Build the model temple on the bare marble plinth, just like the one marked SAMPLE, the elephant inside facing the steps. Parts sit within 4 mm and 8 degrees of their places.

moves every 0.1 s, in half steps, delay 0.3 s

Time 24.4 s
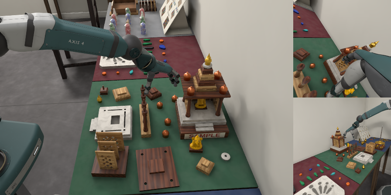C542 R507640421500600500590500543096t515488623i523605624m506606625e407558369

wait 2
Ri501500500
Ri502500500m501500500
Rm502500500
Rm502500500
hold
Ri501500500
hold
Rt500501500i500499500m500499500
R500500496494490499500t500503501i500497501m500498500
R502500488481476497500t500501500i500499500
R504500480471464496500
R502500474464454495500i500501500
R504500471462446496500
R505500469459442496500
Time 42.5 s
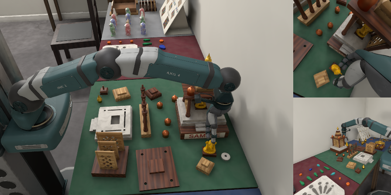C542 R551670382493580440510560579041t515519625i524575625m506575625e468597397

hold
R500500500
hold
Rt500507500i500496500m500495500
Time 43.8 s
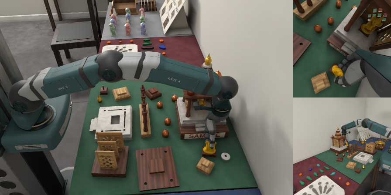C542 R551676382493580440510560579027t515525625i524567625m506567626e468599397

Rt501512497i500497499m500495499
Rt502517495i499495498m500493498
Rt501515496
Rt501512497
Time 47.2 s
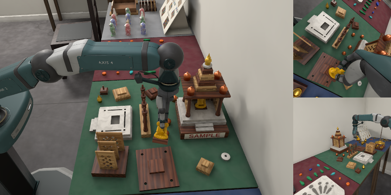C542 R504643378492580440511560579013t515533623i524561625m507561624e423595394

hold
hold
hold
hold
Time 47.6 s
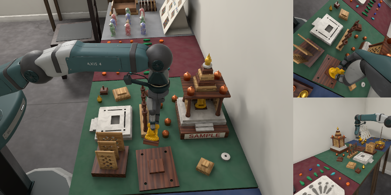C542 R499644377492580440511560579013t515533623i524561625m507561624e415595394

hold
hold
R487498520
R475500543499506497500
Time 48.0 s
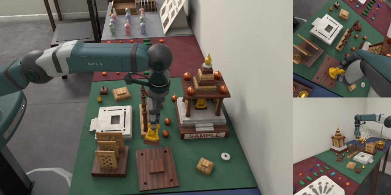C542 R499644377492580440511560579013t515533623i524561625m507561624e415595394

R462498564499524493500
R455498571501542489500
R451498571502550488500t502512497i499491497
R446498571504554488500
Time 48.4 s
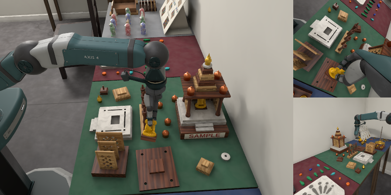C542 R495644383491580441515560579013t515533623i524561625m507561624e412589396

R446498568507554488500
R446498564508554489500
R443502560508554489500
R442506558510554490500
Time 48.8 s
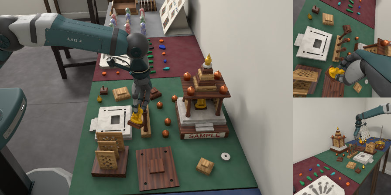C542 R484644398477583449547556568013t515533624i524561625m507561624e400572402

R442516553513554489500
R446524546513554489500
R450536539515554490500
R455546533516554491500
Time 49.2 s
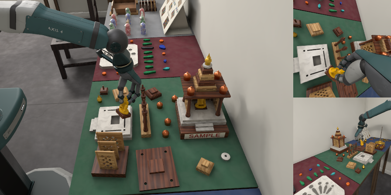C542 R472645411467588466575546548013t515533624i524561625m507561624e386561405

R465554522515550492500
R476556515515544492500
R487552507510530494500
R494546503505514498500
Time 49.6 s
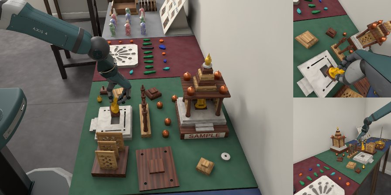C542 R462654419465593489591536519013t515533624i524561625m507561624e376555406

R497528501
hold
hold
hold
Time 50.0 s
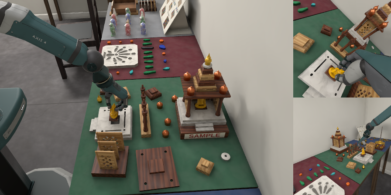C542 R459664421467594501594533504013t515533624i524561625m507561624e377555406

R497502496500496487500
R493502492500494475500
R493500492500496479500
hold
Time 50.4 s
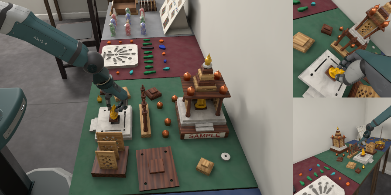C542 R459665421468595501595532505013t515533624i524561625m507561624e377555407

R502500501500500500500
hold
hold
hold
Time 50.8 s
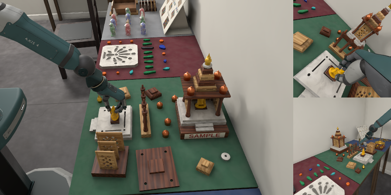C542 R459665420479598501597521507013t515533624i524561625m507561624e373553406

R500502500
R498506499
R498512499
R501514503
R500514504
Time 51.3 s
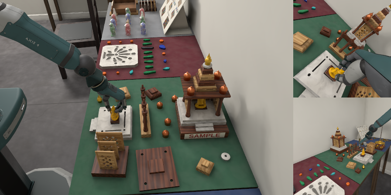C542 R459665420478598501597522507013t515533624i524561625m507561624e373553406

R499512506i498490497m499495499
R499512506
R499508506
R498504504500500500500t502514496
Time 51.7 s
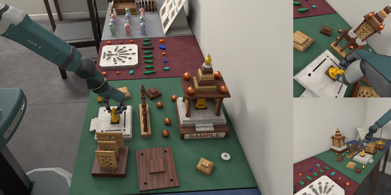C542 R459668420478598501597522507013t515533624i524561625m507561624e375554406

hold
R500502500500500500500
Rt502511497i499493497m500497499
Rt501504499i500498499m500499500
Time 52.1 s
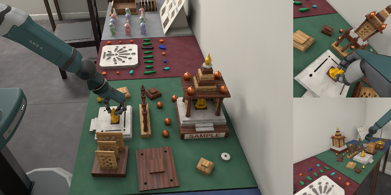C542 R458669421478598501597521507013t515532624i524560625m506560624e375555406

Rt500499500i500501500m500501500
Rt500497500i500503500m500504500
Rt500495500i500505500m500506500
Rt500494500i500507500m500507501
Rt500496499m500504501
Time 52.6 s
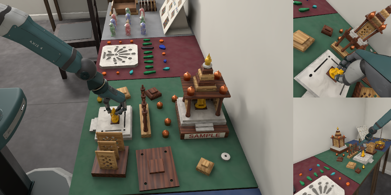C542 R458669421479598501597521508014t516531625i524561625m506560624e376555406

Rt500499500i499502500
hold
hold
R500482500
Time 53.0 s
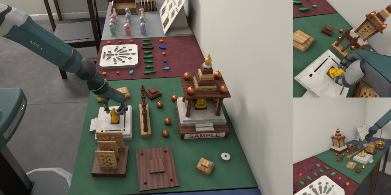C542 R458670421478598501597522507027t515525624i524567625m506567624e376555407

R500462500501500498500
R501442498500500496500
R504430497500498491500
R514422494499498488500
R528418490499500488500
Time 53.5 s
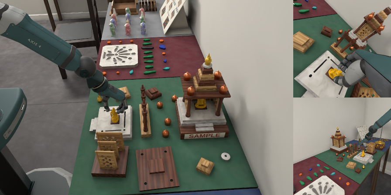C542 R459666421479598501597521507027t515526625i523567625m506567625e373554406

R548430482498502490500
R563448475498504490500
R576472468499506488500
R583488463500506487500
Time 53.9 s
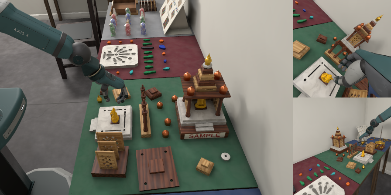C542 R462650420486599501599514508026t515526625i523567625m506567625e365550405

R582502460498506487500
R576510459499506488500
R558516467
R537520477498504495500
